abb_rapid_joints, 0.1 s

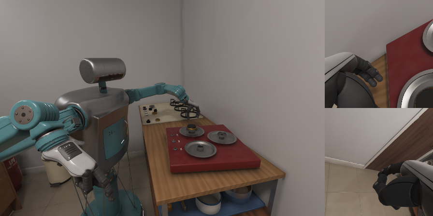R joints 124 102 -81 130 -97 85 -144, 403 -440 233, 0 0 -100, 99 -17 0, 0, tips 32 78 95, 29 110 121, 5 40 64. L joints 109 64 -91 114 57 -95 94, 546 362 148, 1 0 -100, -70 -71 0, 60, tips 15 -9 125, 21 -84 126, 4 -84 126. Torso joints 195. Base. Camera 685 -654 529, -32 90 -29, 94 32 -5
T_ROB_R: MoveAbsJ [124.0,102.1,-81.0,129.6,-96.9,85.2,-144.0], vmax, fine, tool0;
T_ROB_R: g_MoveTo 0.0;
T_ROB_R: Set_thumb [32.4,77.8,94.8];
T_ROB_R: Set_index [29.4,110.4,120.8];
T_ROB_R: Set_middle [5.3,39.9,64.0];
T_ROB_L: MoveAbsJ [109.1,63.5,-90.9,114.4,56.8,-95.5,93.6], vmax, fine, tool0;
T_ROB_L: g_MoveTo 60.3;
T_ROB_L: Set_thumb [14.8,-8.8,124.6];
T_ROB_L: Set_index [21.1,-84.1,125.6];
T_ROB_L: Set_middle [3.8,-84.2,125.6];
Set_torso [194.8];
Set_base [0.0,0.0,0.0];

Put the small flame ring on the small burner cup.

T_ROB_R: MoveAbsJ [124.0,102.1,-81.0,129.6,-96.9,85.3,-144.0], vmax, fine, tool0;
T_ROB_R: Set_thumb [32.3,77.8,94.8];
T_ROB_R: Set_index [29.3,110.3,120.9];
T_ROB_R: Set_middle [5.3,39.9,63.9];
T_ROB_L: MoveAbsJ [110.2,71.1,-92.5,122.4,57.6,-101.0,101.2], vmax, fine, tool0;
T_ROB_L: g_MoveTo 60.4;
T_ROB_L: Set_thumb [14.9,-9.0,124.6];
T_ROB_L: Set_index [21.0,-84.3,125.6];
T_ROB_L: Set_middle [3.8,-84.0,125.6];
